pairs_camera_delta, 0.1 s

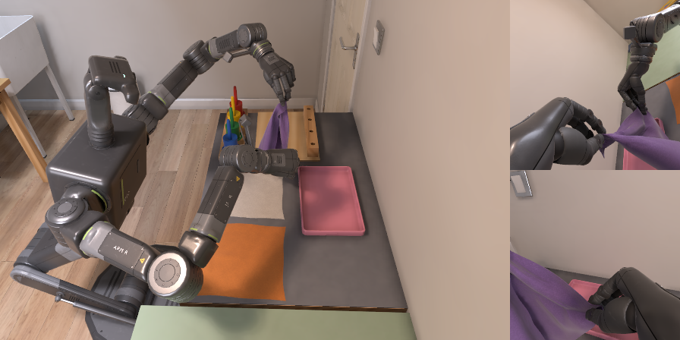R 91 -25 1041, 15 13 98, 99 -8 -14, 0, tips 15 44 125, 22 53 126, 5 50 126, -12 46 122, -28 49 109. L 86 -211 1065, 38 84 40, -33 -28 90, 0, tips 20 -50 121, 26 -59 126, 5 -45 122, -10 -43 56, -22 -41 51. Base. Camera 891, -4 -74 -67

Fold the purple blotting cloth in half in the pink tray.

R: position x=+0 y=-4 z=-16 rotation rx=-6.4 ry=+0.9 rz=-0.3 thumb thumb_x=+4 thumb_y=+33 thumb_z=-18 index index_x=-3 index_y=-21 index_z=-10 middle middle_x=+1 middle_y=-11 middle_z=-6 ring ring_x=+0 ring_y=+0 ring_z=+0 little little_x=+0 little_y=+0 little_z=+0 | L: position x=+3 y=-1 z=+4 rotation rx=-0.5 ry=-7.2 rz=-3.1 thumb thumb_x=+0 thumb_y=-22 thumb_z=-12 index index_x=-6 index_y=+19 index_z=-8 middle middle_x=+0 middle_y=+7 middle_z=-5 ring ring_x=+0 ring_y=+0 ring_z=+0 little little_x=+0 little_y=+0 little_z=+0 | base forward=+0 left=+0 turn_left=+0.0
